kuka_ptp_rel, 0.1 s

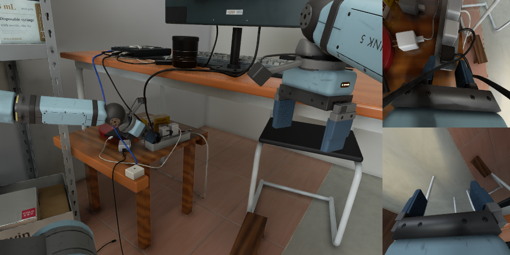R joints 70 9 -72 83 -112 101 -111, 605 29 293, 0 0 -100, 0 100 0, 94. L joints -15 46 4 95 20 -35 -146, 511 636 57, 73 23 -64, 31 -95 0, 44. Torso joints 38. Camera 257 -249 444, 41 84 -36, 90 -43 4

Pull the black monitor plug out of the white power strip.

L: PTP_REL {A1 0.73, A2 0.12, A3 -0.54, A4 -0.74, A5 0.24, A6 0.23, A7 -0.17}
L: GRIP(4.0)
